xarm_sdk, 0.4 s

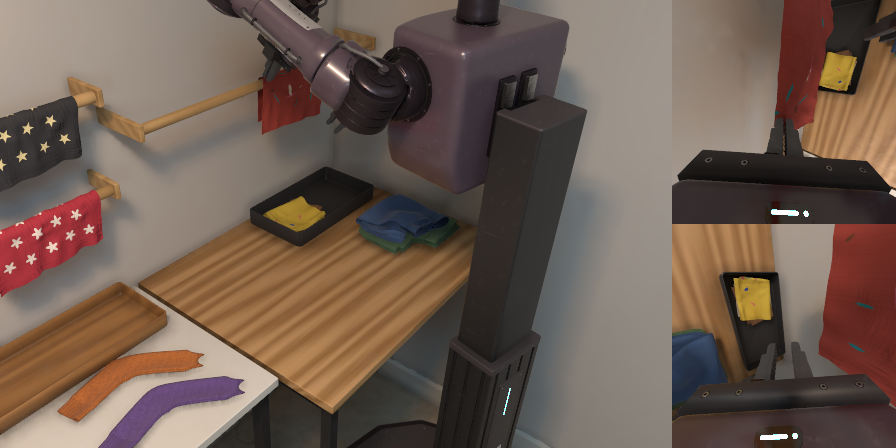R 549 -110 1133, 60 9 -79, 78 17 61, 21. L 600 59 1291, 54 3 -84, -82 -18 -54, 2. Base. Camera -626 895 1822, 63 -55 -54, -64 -77 3
right.set_servo_cartesian([549.2, -110.2, 1133.0, 142.6, 1.7, 100.9])
right.set_gripper_position(161)
left.set_servo_cartesian([599.7, 59.4, 1291.3, -147.4, -4.1, -80.4])
left.set_gripper_position(16)
base.move(0.0, 0.0, 0.0)

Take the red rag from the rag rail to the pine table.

right.set_servo_cartesian([552.6, -105.7, 1189.4, 140.7, 1.7, 100.8])
left.set_servo_cartesian([591.9, 95.2, 1291.0, -147.6, -3.5, -79.8])
left.set_gripper_position(0)
base.move(0.0, -0.1, 0.0)
